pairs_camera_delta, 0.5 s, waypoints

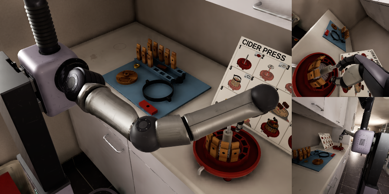R 267 82 946, 7 77 63, -17 -61 77, 26, tips 13 20 105, 20 59 105, 5 59 105, -8 34 55. Base. Camera 868, -7 -78 -63

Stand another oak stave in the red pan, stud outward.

position x=-51 y=-124 z=+148 rotation rx=-3.4 ry=+15.9 rz=+13.2 grip=-1 thumb thumb_x=-1 thumb_y=+0 thumb_z=+0 index index_x=+0 index_y=+0 index_z=+0 middle middle_x=+0 middle_y=+0 middle_z=+0 | base forward=+0 left=+0 turn_left=+0.0
